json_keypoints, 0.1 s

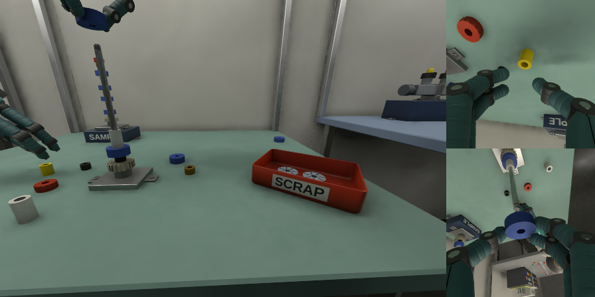R 525 65 287, 16 44 -88, -85 52 11, 29, tips 0 -25 145, 12 24 147, -12 19 146. L 613 231 57, 24 -44 -86, 68 72 -18, 29, tips 0 24 146, 12 -22 147, -12 -22 146. Base. Head -19 18. Camera 182 -30 162, 90 -31 -30, -32 -95 0
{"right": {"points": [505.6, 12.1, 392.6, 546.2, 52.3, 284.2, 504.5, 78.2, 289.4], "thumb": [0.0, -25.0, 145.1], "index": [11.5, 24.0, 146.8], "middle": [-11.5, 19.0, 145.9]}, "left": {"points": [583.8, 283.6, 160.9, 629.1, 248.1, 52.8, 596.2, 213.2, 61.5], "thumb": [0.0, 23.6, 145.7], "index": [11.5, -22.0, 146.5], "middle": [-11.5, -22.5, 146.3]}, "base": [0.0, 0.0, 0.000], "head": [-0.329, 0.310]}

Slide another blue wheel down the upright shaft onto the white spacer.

{"right": {"points": [505.9, 12.3, 386.1, 540.7, 56.5, 278.7, 511.3, 74.8, 282.4], "thumb": [0.0, -21.8, 144.3], "index": [11.5, 19.5, 145.9], "middle": [-11.5, 19.1, 146.0]}, "left": {"points": [583.7, 283.4, 160.7, 629.0, 247.9, 52.6, 595.9, 212.8, 61.3], "thumb": [0.0, 23.7, 145.6], "index": [11.5, -22.1, 146.4], "middle": [-11.5, -22.8, 146.3]}, "base": [0.1, 0.0, 0.000], "head": [-0.326, 0.309]}
